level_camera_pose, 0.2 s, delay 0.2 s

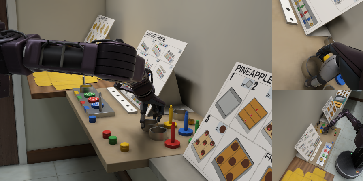R 52 438 1170, 0 100 0, 60 0 80, 68, tips 13 -1 105, 20 80 105, 6 80 105, -9 34 55, -18 32 50. Base. Camera 463, 0 27 96, 100 -1 0
R513609543500600500560500580068t500500500i500500500m500500500r500500500l500500500 B500500500

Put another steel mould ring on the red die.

R513610543500600500560500580059t500504500i500495500m500495500l501500499
